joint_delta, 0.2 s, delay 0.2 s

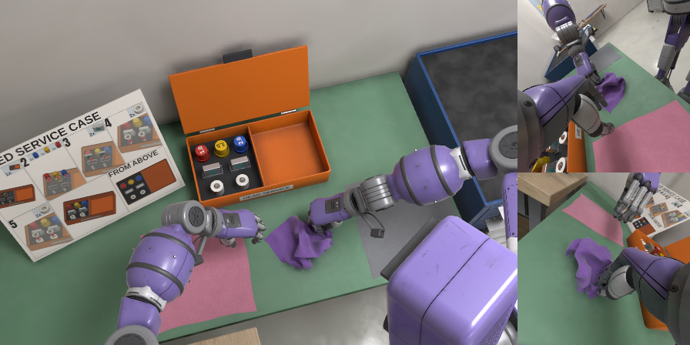R joints 108 36 -125 109 60 -21 24, 420 -24 16, 1 1 -100, 39 92 2, 0, tips 15 38 125, 25 50 126, 7 50 126, -10 43 55. L joints 102 57 -100 95 123 -60 -73, 438 177 97, 0 -2 -100, 14 99 -2, 36, tips 15 -21 124, 21 -72 125, 4 -72 125, -12 -73 122. Torso joints 493. Base. Camera 69 255 1300, 39 -13 -91, -38 -93 -3

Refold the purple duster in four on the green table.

R545504480523528502500500t502520492i496490496m499491495r500500500 L501500500500500500500501t500500500i500500500m500500500r500500500 B500500500
